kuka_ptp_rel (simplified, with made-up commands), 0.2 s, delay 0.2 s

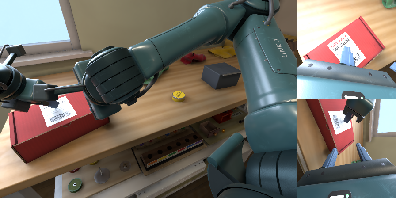R joints 124 42 -104 139 -121 82 9, 437 -118 139, 81 4 -58, 58 3 81, 60. L joints 108 22 -98 93 -89 56 28, 535 -35 91, 39 -42 -82, -73 -68 -1, 0. Torso joints 265. Base. Head -37 36. Camera 100 -53 349, 65 -49 -58, -60 -80 0

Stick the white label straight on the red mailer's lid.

L: PTP_REL {A1 -0.15, A2 0.57, A3 -0.66, A4 3.19, A5 -2.08, A6 -0.61, A7 3.18}
